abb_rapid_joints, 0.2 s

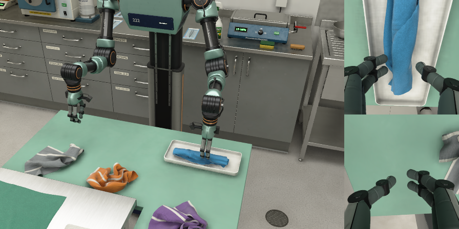R joints 20 -3 88 -3 -107 0, 520 -217 948, 0 0 -100, 100 0 0, 18, tips 0 -18 146, 12 17 146, -12 17 146. L joints 21 21 74 20 -95 -6, 521 391 904, 0 -1 -100, -100 0 0, 48, tips 0 33 145, 12 -32 147, -12 -32 147. Torso joints 860. Base. Camera 1729 597 1884, -80 -24 -55, -30 96 1
T_ROB_R: MoveAbsJ [19.7,-3.1,87.6,-3.0,-106.8,0.3], vmax, fine, tool0;
T_ROB_R: g_MoveTo 18.4;
T_ROB_R: Set_thumb [0.0,-18.3,145.5];
T_ROB_R: Set_index [11.5,17.0,146.5];
T_ROB_R: Set_middle [-11.5,17.4,146.3];
T_ROB_L: MoveAbsJ [20.6,20.6,73.6,19.6,-95.1,-5.7], vmax, fine, tool0;
T_ROB_L: g_MoveTo 48.2;
T_ROB_L: Set_thumb [0.0,33.4,145.4];
T_ROB_L: Set_index [11.5,-31.9,146.5];
T_ROB_L: Set_middle [-11.5,-31.8,147.1];
Set_torso [860.3];
Set_base [0.0,0.0,0.0];

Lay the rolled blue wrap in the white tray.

T_ROB_R: g_MoveTo 18.3;
T_ROB_R: Set_thumb [0.0,-18.9,145.2];
T_ROB_R: Set_index [11.5,17.3,146.4];
T_ROB_R: Set_middle [-11.5,17.2,146.2];
T_ROB_L: MoveAbsJ [20.8,21.3,76.4,20.4,-98.1,-4.8], vmax, fine, tool0;
T_ROB_L: g_MoveTo 48.1;
T_ROB_L: Set_thumb [0.0,33.4,145.5];
T_ROB_L: Set_index [11.5,-31.8,146.6];
T_ROB_L: Set_middle [-11.5,-32.0,146.2];
Set_base [0.1,0.0,0.0];
